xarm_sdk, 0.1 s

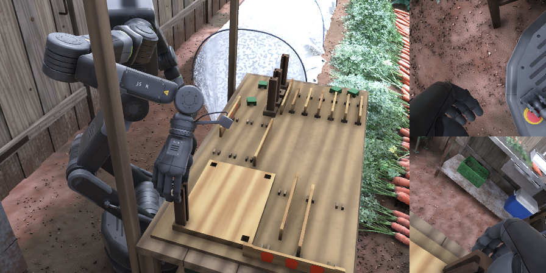R 79 -679 1001, 0 1 -100, -50 -87 -1, 35, tips 14 21 125, 20 72 125, 4 72 125, -12 70 122, -28 72 109. L 170 250 411, -65 5 -76, -76 8 65, 42, tips 15 -18 125, 21 -75 125, 4 -75 125, -12 -76 122, -27 -78 109. Base. Camera 22 -1408 1672, 13 81 -57, 99 -17 -1
right.set_servo_cartesian([79.1, -679.3, 1000.6, -179.5, 0.4, -29.8])
right.set_gripper_position(312)
right.move_thumb(14.4, 21.5, 124.6)
right.move_index(20.5, 71.7, 125.5)
right.move_middle(3.9, 71.6, 125.5)
right.move_ring(-12.4, 69.9, 121.8)
right.move_little(-27.9, 72.1, 109.3)
left.set_servo_cartesian([169.6, 249.8, 411.4, 139.6, -0.5, -95.3])
left.set_gripper_position(369)
left.move_thumb(15.1, -18.3, 124.5)
left.move_index(21.0, -74.7, 125.2)
left.move_middle(4.1, -75.3, 125.3)
left.move_ring(-12.4, -75.9, 121.7)
left.move_little(-27.3, -77.7, 109.0)
base.move(0.0, 0.0, 0.0)

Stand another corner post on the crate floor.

right.set_servo_cartesian([78.9, -679.3, 1000.7, -179.5, 0.4, -29.9])
right.set_gripper_position(316)
right.move_thumb(14.5, 21.4, 124.6)
right.move_index(20.4, 72.4, 125.5)
right.move_middle(3.9, 72.2, 125.5)
right.move_ring(-12.3, 72.9, 121.7)
right.move_little(-27.9, 74.8, 109.2)
left.set_servo_cartesian([169.5, 249.8, 411.4, 139.5, -0.5, -95.3])
left.set_gripper_position(368)
left.move_thumb(14.7, -18.3, 124.0)
left.move_index(20.9, -74.9, 125.2)
left.move_middle(4.1, -75.2, 125.4)
left.move_ring(-12.4, -75.7, 121.7)
left.move_little(-27.0, -77.3, 108.9)
